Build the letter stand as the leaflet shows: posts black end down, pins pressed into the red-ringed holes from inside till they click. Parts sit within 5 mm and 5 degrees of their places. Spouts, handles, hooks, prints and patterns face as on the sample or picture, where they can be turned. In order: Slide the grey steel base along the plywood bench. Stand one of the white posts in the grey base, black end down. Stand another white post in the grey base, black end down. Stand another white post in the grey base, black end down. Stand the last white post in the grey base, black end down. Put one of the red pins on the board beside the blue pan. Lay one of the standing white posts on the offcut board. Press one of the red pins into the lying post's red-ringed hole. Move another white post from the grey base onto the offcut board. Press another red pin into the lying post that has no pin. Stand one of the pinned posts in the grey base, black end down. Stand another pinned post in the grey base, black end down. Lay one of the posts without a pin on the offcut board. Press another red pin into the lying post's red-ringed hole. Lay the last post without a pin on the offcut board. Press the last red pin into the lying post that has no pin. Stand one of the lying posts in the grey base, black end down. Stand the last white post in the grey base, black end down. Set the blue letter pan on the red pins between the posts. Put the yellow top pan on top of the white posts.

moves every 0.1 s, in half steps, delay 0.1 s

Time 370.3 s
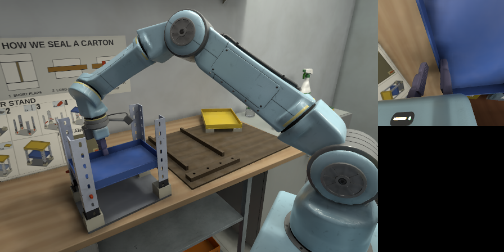C523 R435590411506600506562501421026e503505390

R509438495505502503500
R512418500505502505500
R520408509507504509500
R525406521510506511500
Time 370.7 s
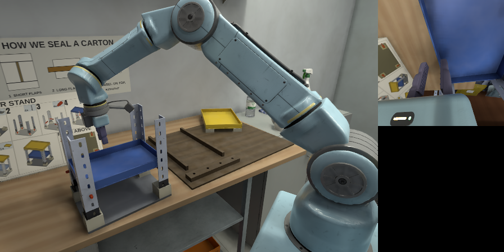C523 R437578411503600508560504420026e508497387

R537414531510508513500
R546424540512508514500
R560438548512508514500
R568450553512508512500
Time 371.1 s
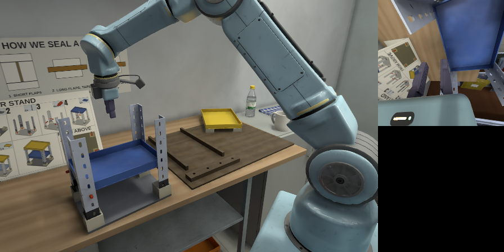C523 R446557418493598518554519418026e525481383

R576468560512510512500
R580480563512510512500
R582492565512508510500
R584502564512508510500
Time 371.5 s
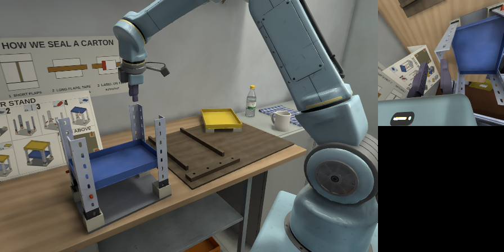C523 R461551429486596526547529417026e536474381

R584512564512508510500e553482504
R580516563511508508500
R580522563511510506500
R580528561509508507500
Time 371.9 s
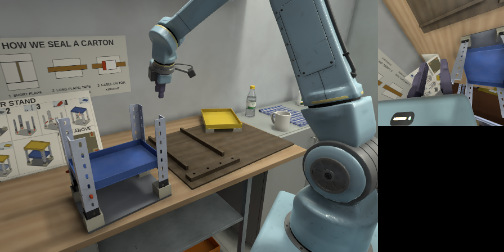C523 R481553445481591536539541417026e548470382

R580532563509508507500
R578534563511510506500
R578538561511510506500
R578540561511508504500
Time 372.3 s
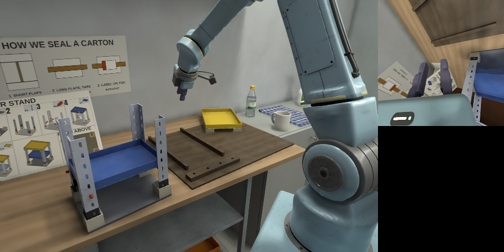C523 R496559457479588543532548418026e552470385

R578542563511508504500
R574544560509510505500
R573546558509510505500
R574552560510510502500
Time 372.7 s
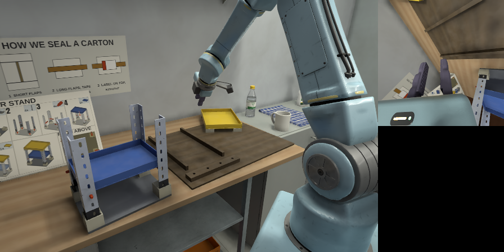C523 R512568470479584551524555420026e555473392

R569552559512510502500
R569554557512510502500
R567556557510510502500
R567560559512512500500
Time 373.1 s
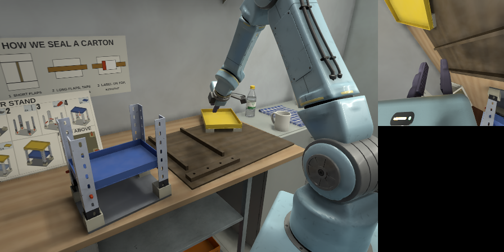C523 R528580483481579558517561423026e552479401

R563562557512512500500
R559564556514512498500
R557568556514514498500
R544570554514514498500
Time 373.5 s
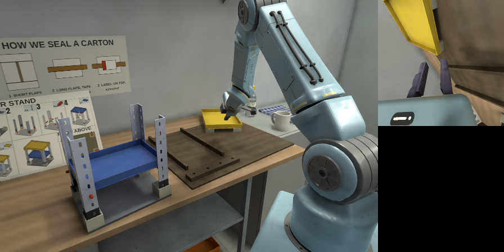C523 R543594496486573567510568427026e545491413

R536566553512514496500
R523558549510510497500
R509540535
R502522524502502500500
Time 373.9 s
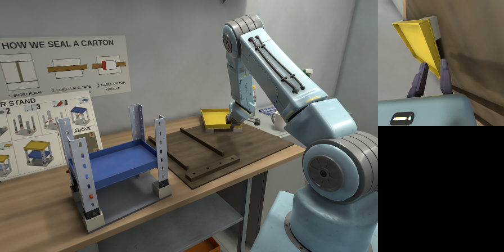C523 R551609508494567574505574433026e538510425

R500508512
hold
R500500498
hold
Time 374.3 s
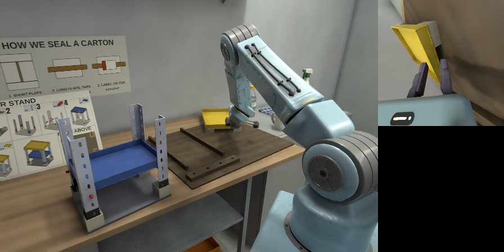C523 R551611511495567574505574433026e538511426

R500500500502500500512
R499504506
R498508512
R499514522
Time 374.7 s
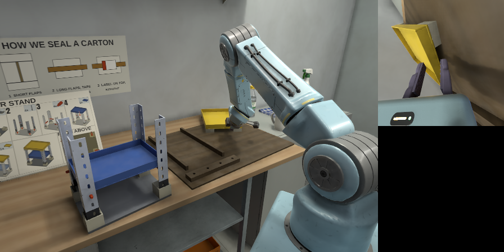C523 R551611511495566575505575434037e537512426

R498518529
R498518529
R500514524
R498508516
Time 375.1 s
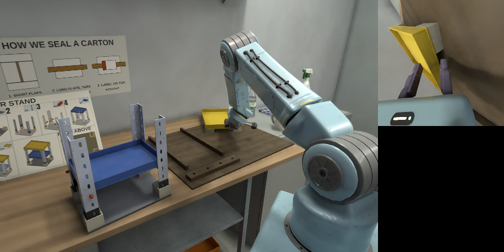C523 R550615517495566575505575434038e539518430

R499504510
hold
R500500502
hold
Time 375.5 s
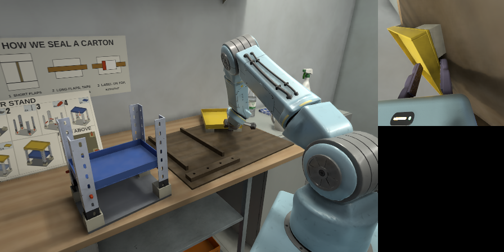C523 R550616519495566575505575434038e539519431

hold
R500500500500500500462
hold
hold
hold
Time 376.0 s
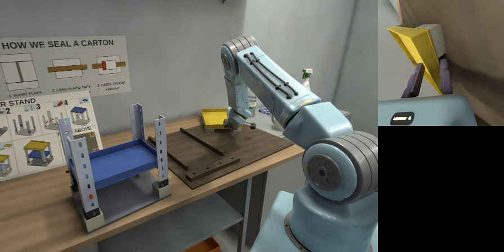C523 R550616519495566575505575434028e539519431

hold
hold
hold
hold
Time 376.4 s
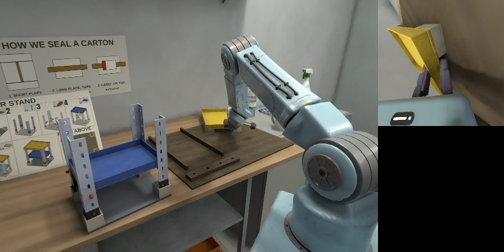C523 R550616519495566575505575434019e539519431

R498500498
R495500495500504500500
R488502490500508500500
R482500485500512500500
R477500479500516500500
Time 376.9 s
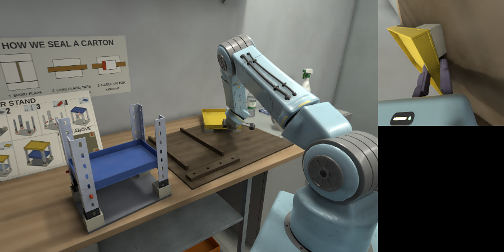C523 R548616518498566575502575434019e536519430

R472500476500518500500
R468502472500520500500
R466502473500522500500
R463502471500524500500
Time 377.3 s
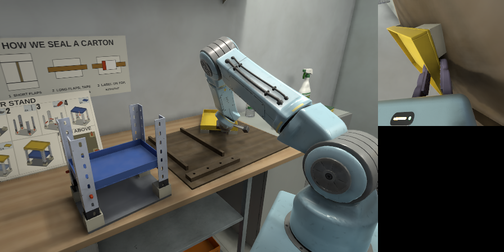C523 R543616512509567574492574434019e523521423

R464502473500524500500
R466502475500522500500
R466502477500522500500
R471502480502518500500
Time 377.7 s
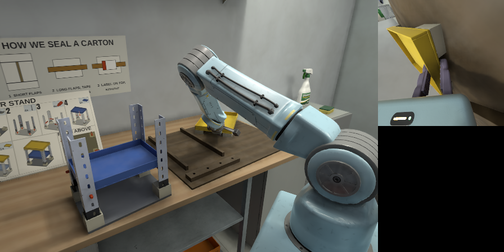C523 R535616506522567571480574436019e508526413

R476500485502514500500
R485500492500510500500
R491500495500506500500
hold
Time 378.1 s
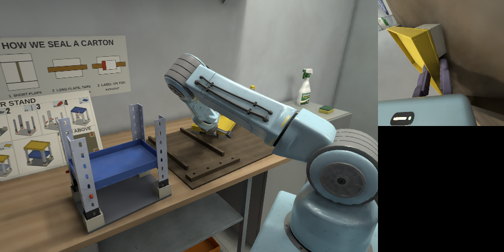C523 R531616503529567568474574438019e500530407

hold
hold
R500500502502500498519
hold
hold
